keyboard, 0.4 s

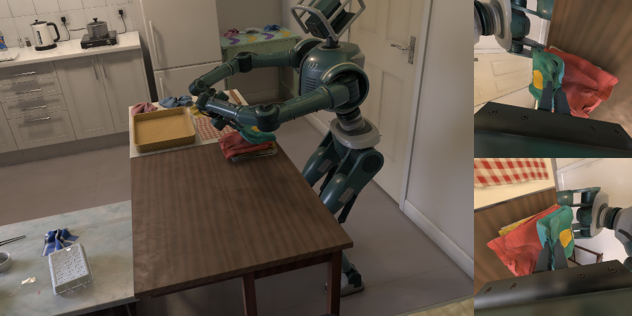R -78 726 1724, 69 72 -1, 71 -68 18, 7. L -53 727 1605, 60 73 33, -72 67 -18, 6. Base. Camera 1656, -4 48 88, 100 9 0

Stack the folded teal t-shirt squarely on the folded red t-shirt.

R> a6 f11 s1 x2 L> a4 f11 s1 x2
